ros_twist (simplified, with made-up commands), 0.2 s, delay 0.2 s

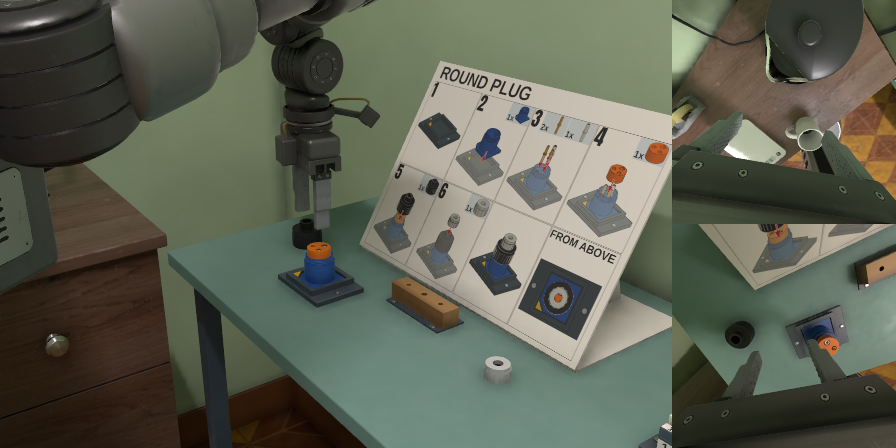R 599 -181 85, -1 0 -100, -67 -75 1, 64. L 436 411 277, 0 0 -100, 0 -100 0, 110. Base. Camera -327 -656 502, 83 39 -39, 42 -91 -2

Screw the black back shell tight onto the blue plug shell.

right_twist: {linear: {x: 0.089, y: 0.057, z: -0.035}, angular: {x: -0.01, y: 0.01, z: 0.69}}
right_gripper: {position: 0.064}
left_twist: {linear: {x: 0.000, y: 0.000, z: 0.000}, angular: {x: 0.00, y: 0.00, z: 0.00}}
left_gripper: {position: 0.110}
cmd_vel: {linear: {x: 0.000, y: 0.000}, angular: {z: 0.00}}
